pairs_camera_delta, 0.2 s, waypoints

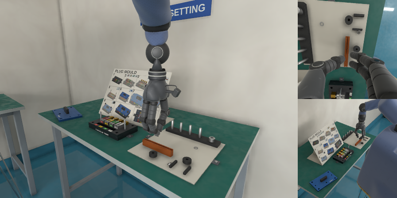R 28 105 619, 0 97 26, -64 20 -74, 11, tips 0 -18 177, 15 16 178, -15 16 178. Base. Camera 1136, -1 -97 -26

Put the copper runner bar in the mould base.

position x=+1 y=+12 z=+4 rotation rx=-0.2 ry=+0.6 rz=-0.4 grip=+1 thumb thumb_x=+0 thumb_y=+0 thumb_z=+0 index index_x=+0 index_y=+0 index_z=+0 middle middle_x=+0 middle_y=+0 middle_z=+0 | base forward=+0 left=+0 turn_left=+0.0
